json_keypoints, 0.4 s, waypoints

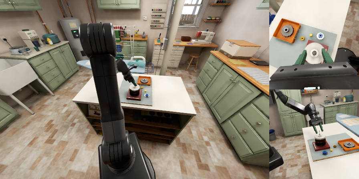R 512 -251 170, -4 -49 -87, -100 8 0, 53. Camera -90 -30 669, 70 -26 -67, -35 -94 0
{"arm": {"points": [516.3, -192.2, 274.7, 547.7, -254.2, 170.3, 475.4, -248.7, 170.5]}}

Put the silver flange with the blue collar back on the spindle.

{"arm": {"points": [501.5, -230.1, 317.8, 535.3, -282.5, 208.5, 460.0, -276.5, 208.5]}}
